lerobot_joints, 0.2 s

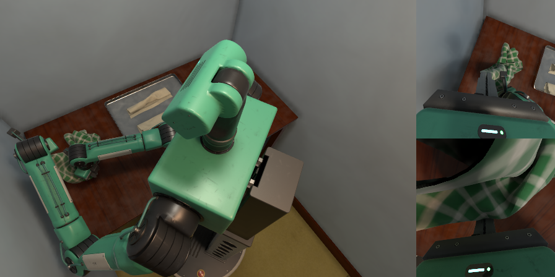R joints 31 -9 -43 64 14 -92 36, 565 75 827, 0 0 -100, 11 -99 0, 2. L joints 35 17 -29 101 27 -95 14, 664 137 1055, 43 -16 -89, -35 -94 0, 2. Torso joints 809. Base. Camera -5 300 1996, 13 -48 -87, -91 -41 9
{"right_j1.pos": 30.7, "right_j2.pos": -9.4, "right_j3.pos": -42.6, "right_j4.pos": 63.8, "right_j5.pos": 13.8, "right_j6.pos": -92.5, "right_j7.pos": 36.1, "right_grip.pos": 2, "left_j1.pos": 34.8, "left_j2.pos": 16.5, "left_j3.pos": -29.2, "left_j4.pos": 100.9, "left_j5.pos": 26.7, "left_j6.pos": -95.2, "left_j7.pos": 14.3, "left_grip.pos": 2, "t1.pos": 809.1, "forward.pos": 0.0, "left.pos": 0.0, "turn_left.pos": 0.0}

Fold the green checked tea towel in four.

{"right_j1.pos": 29.7, "right_j2.pos": -6.9, "right_j3.pos": -41.9, "right_j4.pos": 70.0, "right_j5.pos": 14.4, "right_j6.pos": -96.4, "right_j7.pos": 35.8, "right_grip.pos": 3, "left_j1.pos": 35.4, "left_j2.pos": 16.6, "left_j3.pos": -32.8, "left_j4.pos": 101.7, "left_j5.pos": 20.3, "left_j6.pos": -97.0, "left_j7.pos": 16.9, "left_grip.pos": 3, "t1.pos": 809.1, "forward.pos": 0.0, "left.pos": 0.0, "turn_left.pos": 0.0}
